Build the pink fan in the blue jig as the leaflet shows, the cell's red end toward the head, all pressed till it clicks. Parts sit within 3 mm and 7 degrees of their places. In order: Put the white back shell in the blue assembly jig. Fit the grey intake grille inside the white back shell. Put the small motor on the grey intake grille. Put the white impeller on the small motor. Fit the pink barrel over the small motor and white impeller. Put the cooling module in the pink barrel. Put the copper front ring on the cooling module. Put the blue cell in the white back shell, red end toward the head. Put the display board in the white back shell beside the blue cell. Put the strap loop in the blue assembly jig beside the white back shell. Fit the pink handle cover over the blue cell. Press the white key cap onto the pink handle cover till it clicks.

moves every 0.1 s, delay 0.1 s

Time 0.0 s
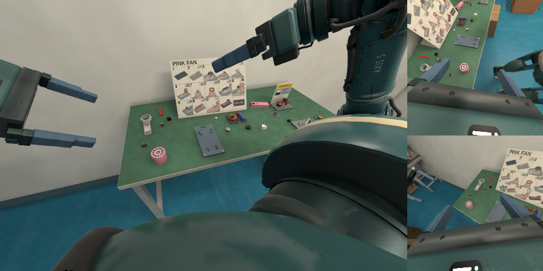C545 R514528333428553546555503583110e600558319 L445549309562568539533522408110e382558236

hold
B501499499
B503495498
B506489496
B509483494
B512478492
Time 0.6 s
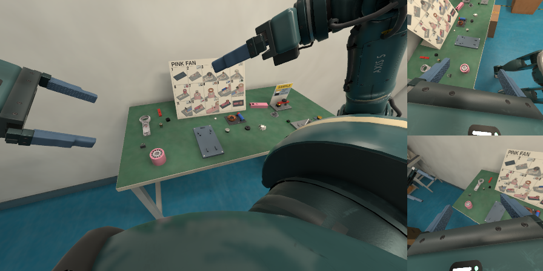C545 R514528333428553546555502583110e601558320 L445549309562568539533523408110e383558238

B514474490
B516471489
B518468488
B520465486
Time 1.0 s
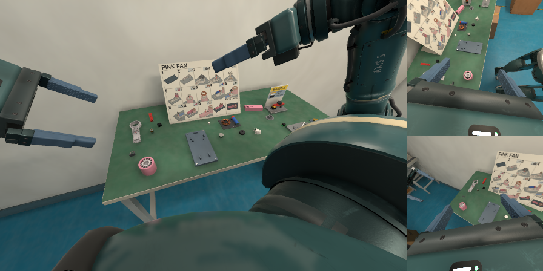C545 R514528333428553546555503583110e601558321 L445549309562568539533522408110e383558239

B521463485
B521462485
B520462486
B520463486
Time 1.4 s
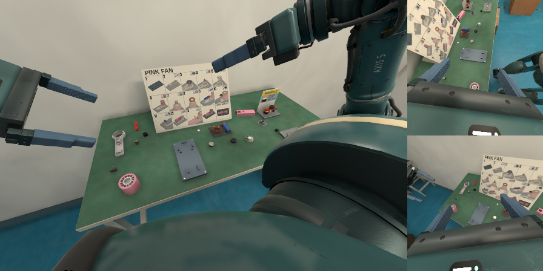C545 R514528333428553546555503583110e601558321 L445549309562568539533522408110e383558239

B519465487
B518467488
B516470489
B515474490
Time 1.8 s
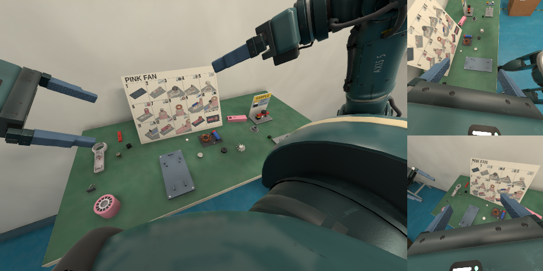C545 R514528333428553546555503583110e601558320 L445549309562568539533522408110e383558238

B512479491
B509484493
B506489496
B504494498
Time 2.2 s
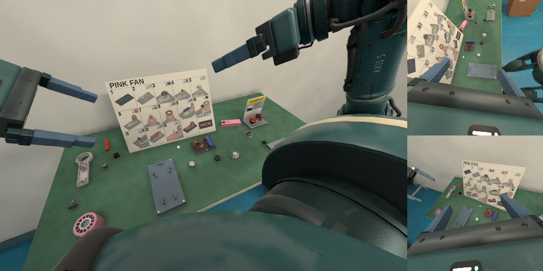C545 R514528333428553546555503583110e600558319 L445549309562568539533522408110e382558237

hold
hold
hold
hold
